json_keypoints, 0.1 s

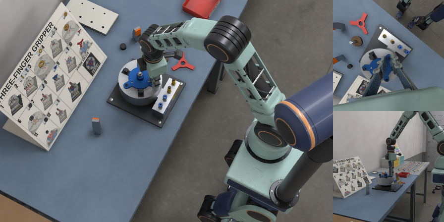R 465 -53 132, -1 1 -100, -77 64 1, 16. Base. Camera 49 682 1849, 17 -35 -92, -89 -47 1
{"arm": {"points": [465.9, -54.0, 251.7, 478.9, -64.9, 131.6, 451.2, -41.9, 131.9]}, "base": [0.0, 0.0, 0.000]}

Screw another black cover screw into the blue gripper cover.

{"arm": {"points": [465.3, -52.5, 251.7, 479.8, -62.2, 131.6, 449.5, -42.6, 131.8]}, "base": [-0.1, 0.2, 0.000]}
